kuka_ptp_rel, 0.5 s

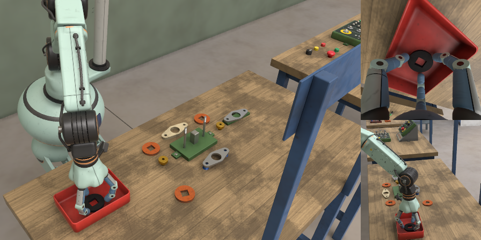R joints 33 27 93 8 51 -30, 425 -287 24, 0 1 -100, 99 -14 0, 57, tips 0 -37 147, 31 18 147, -32 18 147. Torso joints 190. Base. Camera 971 -649 791, -47 63 -61, 78 62 5

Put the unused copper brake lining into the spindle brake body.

PTP_REL {A1 0.03, A2 -3.17, A3 -1.92, A4 -0.50, A5 5.04, A6 0.81}
GRIP(56.7)
